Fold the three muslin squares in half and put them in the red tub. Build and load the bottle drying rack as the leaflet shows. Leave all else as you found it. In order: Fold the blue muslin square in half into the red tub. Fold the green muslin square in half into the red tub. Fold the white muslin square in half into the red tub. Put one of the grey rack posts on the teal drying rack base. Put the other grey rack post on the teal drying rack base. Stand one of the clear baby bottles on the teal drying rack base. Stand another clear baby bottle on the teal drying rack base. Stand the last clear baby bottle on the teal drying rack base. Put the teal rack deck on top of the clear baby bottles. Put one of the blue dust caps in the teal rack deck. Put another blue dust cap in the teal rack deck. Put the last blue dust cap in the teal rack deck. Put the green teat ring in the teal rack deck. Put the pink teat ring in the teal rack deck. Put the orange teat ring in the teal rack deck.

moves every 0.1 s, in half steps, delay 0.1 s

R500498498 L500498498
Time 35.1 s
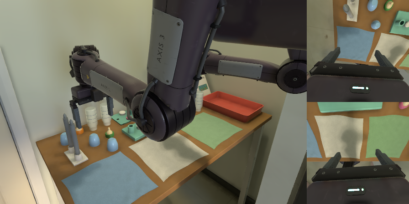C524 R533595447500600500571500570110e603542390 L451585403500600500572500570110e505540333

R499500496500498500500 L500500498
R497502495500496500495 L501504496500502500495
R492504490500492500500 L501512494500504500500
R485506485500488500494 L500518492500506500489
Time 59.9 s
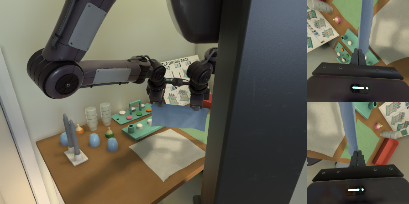C524 R549596447514587548524450583002e622528407 L511596458515587547475550417002e447530360

B512511427
B512511430
B511510434
B510509440
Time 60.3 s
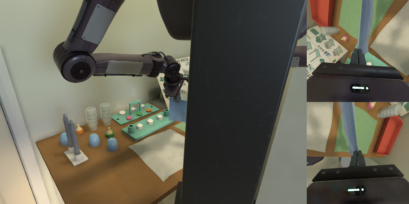C524 R568596449525587543544450574002e629528390 L534596469526587542455550426002e448530394

B509508446
B508508452
B507507458
B506505465
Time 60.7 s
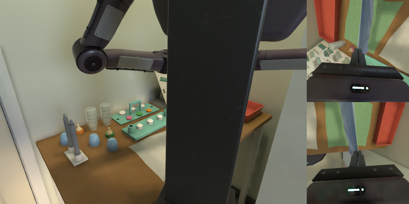C524 R579596448532587538555450567002e631528380 L549596473532587538444550434002e452530412

B504504472
B503503480
B502502488
hold
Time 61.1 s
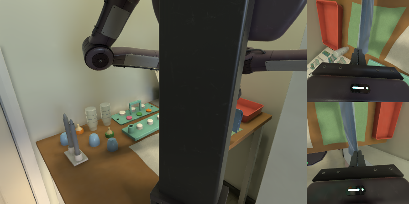C524 R584596447534587536560450563002e631528376 L556596474535587535440550437002e455530420

hold
hold
hold
hold
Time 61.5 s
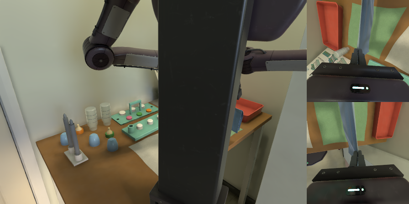C524 R584596447534587536560450563002e631528376 L556596474535587535440550437002e455530420

hold
hold
hold
hold
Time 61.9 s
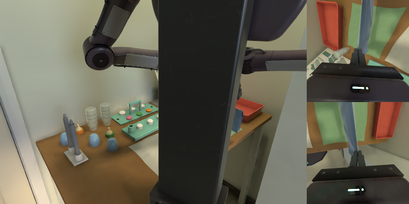C524 R584596447534587536560450563002e631528376 L556596474535587535440550437002e455530420

hold
hold
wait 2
Re503502486
Re504504478
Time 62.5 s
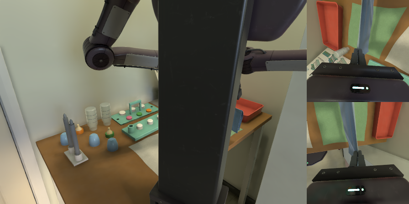C524 R584596448534587536560450563002e631528375 L556596474535587535440550437002e455530420

Re506504483
hold
Re503502486
hold
